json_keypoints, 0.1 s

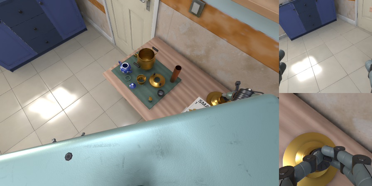R 285 -652 138, 32 -47 -82, -40 -85 33, 2, tips 0 -11 146, 12 2 144, -12 13 147. L 250 373 104, 88 21 -42, 8 -95 -30, 126, tips 0 75 145, 12 -74 147, -12 -74 147. Base. Camera 108 -15 867, 40 -9 -91, -22 -98 0
{"right": {"points": [246.0, -594.9, 236.7, 289.2, -642.3, 134.7, 280.5, -660.8, 141.9], "thumb": [0.0, -11.3, 145.6], "index": [11.5, 1.9, 143.7], "middle": [-11.5, 13.1, 147.1]}, "left": {"points": [143.8, 347.5, 153.8, 256.1, 303.2, 82.1, 243.8, 442.1, 125.7], "thumb": [0.0, 75.1, 145.4], "index": [11.5, -74.1, 146.5], "middle": [-11.5, -74.1, 146.5]}, "base": [0.0, 0.0, 0.000]}

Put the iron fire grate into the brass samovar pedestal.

{"right": {"points": [247.5, -593.1, 227.8, 288.3, -642.9, 126.0, 279.5, -659.6, 132.6], "thumb": [0.0, -4.7, 143.1], "index": [11.5, 1.7, 144.2], "middle": [-11.5, 2.6, 143.2]}, "left": {"points": [143.8, 347.6, 153.9, 256.1, 303.3, 82.0, 243.8, 442.2, 125.7]}, "base": [0.1, 0.0, 0.000]}
